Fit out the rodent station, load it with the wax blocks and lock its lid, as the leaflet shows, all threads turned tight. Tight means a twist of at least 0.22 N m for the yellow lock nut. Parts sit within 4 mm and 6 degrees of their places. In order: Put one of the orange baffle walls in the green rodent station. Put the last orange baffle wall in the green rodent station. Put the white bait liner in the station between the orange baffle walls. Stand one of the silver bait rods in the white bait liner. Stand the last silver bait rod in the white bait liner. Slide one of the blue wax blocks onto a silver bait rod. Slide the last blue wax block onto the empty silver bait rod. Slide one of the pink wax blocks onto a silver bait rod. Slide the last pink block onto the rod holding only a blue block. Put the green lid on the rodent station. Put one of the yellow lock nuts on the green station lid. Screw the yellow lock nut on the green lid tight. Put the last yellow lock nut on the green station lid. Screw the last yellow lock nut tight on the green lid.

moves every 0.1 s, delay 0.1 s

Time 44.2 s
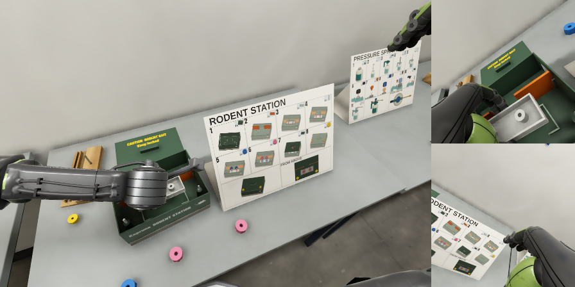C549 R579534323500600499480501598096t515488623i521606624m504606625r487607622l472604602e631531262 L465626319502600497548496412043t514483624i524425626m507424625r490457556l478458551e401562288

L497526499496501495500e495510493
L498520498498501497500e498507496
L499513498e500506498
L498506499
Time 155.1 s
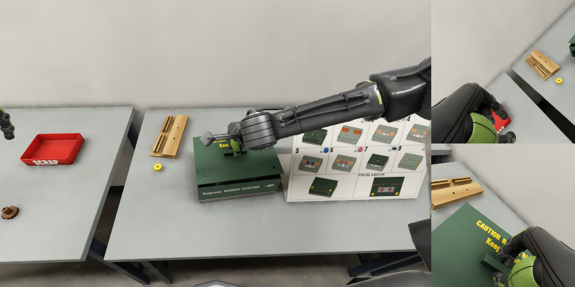C549 R516618347502600501484499599009t515535624i523559625m506559625r490543556l478542551e591539317 L402569316500600500485500401011t515471624i515435626m506456574r490460566l479461559e369541225

R501502499500500501500
R501502500500500502500
R502502500500500502500
R502501499500500502500e502499499
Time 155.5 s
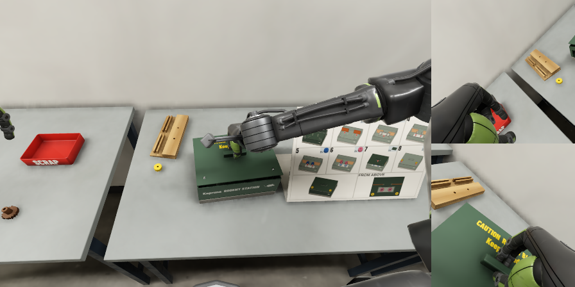C549 R516619347500600501484499599009t515535624i523559625m506559625r490543556l478542551e592540317 L402569316500600500485500401011t515471624i515435626m506456574r490460566l479461559e369541225

R502501499500500502500
hold
hold
hold
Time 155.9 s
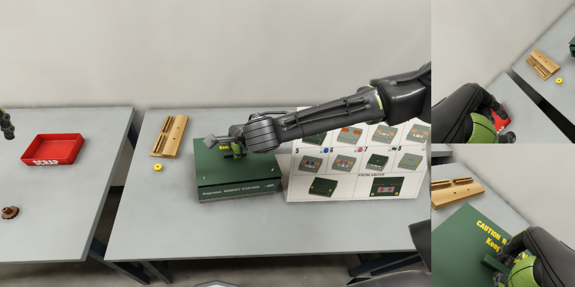C549 R516620347498600501484499599009t515535624i523559625m506559625r490543556l478542551e592541317 L402569316500600500485500401011t515471624i515435626m506456574r490460566l479461559e369541225

R501501499
R501503499
R501505499
R501505499
R501504499
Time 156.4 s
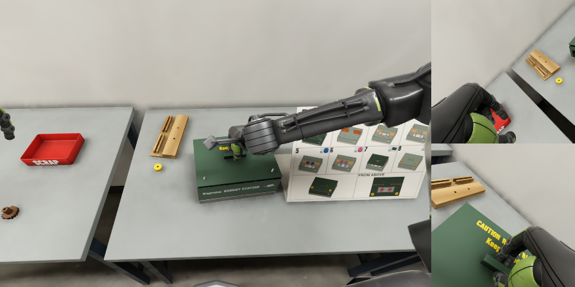C549 R516622347498600501484499599009t515535624i523559625m506559625r490543556l478542551e592542317 L402569316500600500485500401011t515471624i515435626m506456574r490460566l479461559e369541225

R501502500
R501502500
R501501499
hold
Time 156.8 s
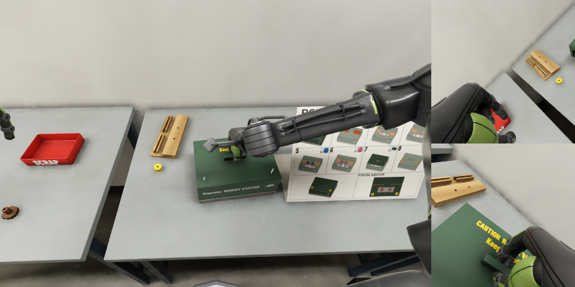C549 R516624347498600501484499599009t515535624i523559625m506559625r490543556l478542551e592543317 L402569316500600500485500401011t515471624i515435626m506456574r490460566l479461559e369541225

hold
R501500499
hold
R501501499t501511497i500494498m500494498
Rt500504499i500498499m500498499
Rt500499500i500501500m500501500
Rt500497500i499503500m500503500
Rt500495500i499505500m500505500
